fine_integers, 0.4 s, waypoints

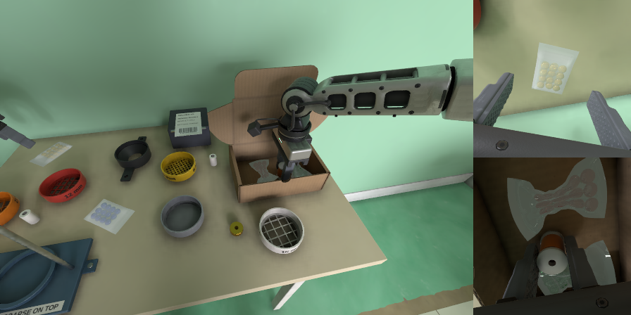R 471 -114 29, 0 0 -100, 98 21 -1, 29. L 504 577 98, 26 -9 -96, 34 94 1, 82. Base. Head 1 45. Camera 121 2 426, 70 1 -71, 2 -100 0
47139,-11375,2940,-19710,-24428,68,2868,50392,57737,9757,4946,28216,-608,8226,0,0,0,207,7888

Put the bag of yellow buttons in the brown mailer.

47124,-11355,3937,-19700,-24443,70,3817,51074,57564,9038,4908,28032,-680,8226,-8,-5,4,231,7876
